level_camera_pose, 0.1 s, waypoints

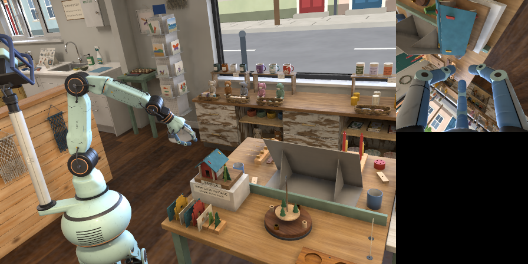R -130 695 1422, 57 82 6, -58 35 73, 29, tips 0 -22 147, 20 11 147, -19 11 147. Base. Camera 987, -6 42 91, 99 14 0
R468674605557582506442535573029t500500500i500500500m500500500 B500500500

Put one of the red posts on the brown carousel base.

R468674605556582506442535574029m499500500 B587477458
